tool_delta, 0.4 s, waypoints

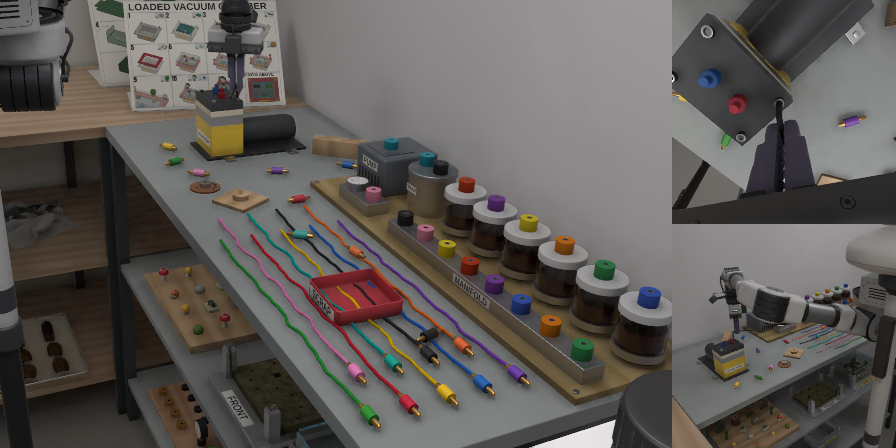R -191 513 1834, 0 100 1, 100 0 -6, 4. Base. Camera 680, 2 41 91, 100 -5 0

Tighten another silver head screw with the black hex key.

R500499503500499504497 B500500500
